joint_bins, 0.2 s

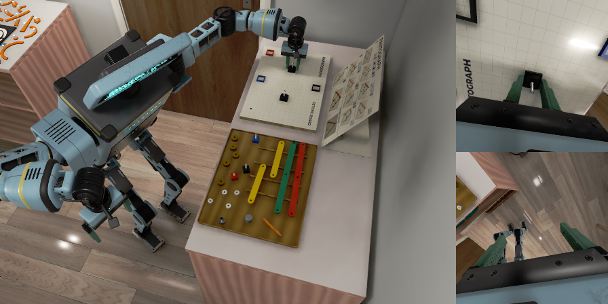R joints 19 124 31 118 126 -86 40, 394 -338 236, 0 0 -100, 0 -100 0, 110. L joints 127 96 -96 73 -90 89 -90, 344 730 41, 0 -1 -100, -92 -38 0, 34. Torso joints 345. Base. Camera 994 -493 1239, -39 45 -80, 78 62 -4

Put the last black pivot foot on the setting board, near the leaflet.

128 128 128 128 128 128 128 255 131 128 139 130 124 141 130 90 128 128 128 128
